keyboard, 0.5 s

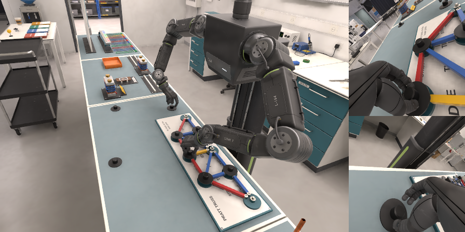R 4 705 1198, 0 100 0, 85 0 -53, 37, tips 13 14 105, 20 64 105, 5 64 105, -8 34 56, -18 33 50. L 89 690 748, 1 100 9, 85 4 -53, 18, tips 13 -21 104, 21 -51 106, 6 -52 105, -8 -36 47, -18 -35 43. Base. Camera 737, 2 55 83, 100 -3 0

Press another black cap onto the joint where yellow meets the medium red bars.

R> f9 x15 thumb 0 6 0 index 0 -7 0 middle 0 -7 0 L> a4 r15 z15 thumb 0 11 1 index 1 -13 1 middle 0 -12 1 ring 0 0 2 little 0 1 1
